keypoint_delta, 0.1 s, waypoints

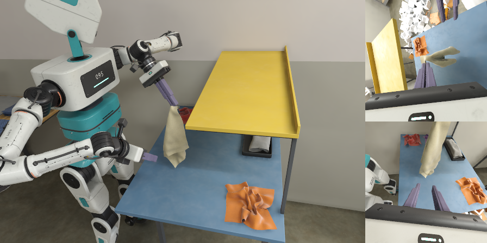R -184 625 784, 37 71 60, 85 0 -52, 40. L -78 489 950, 48 79 -38, -78 58 23, 2. Base. Camera 841, -4 52 85, 100 9 0

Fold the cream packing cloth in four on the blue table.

R495495495508516481501516471 L500509459497502500504497498 B500500500
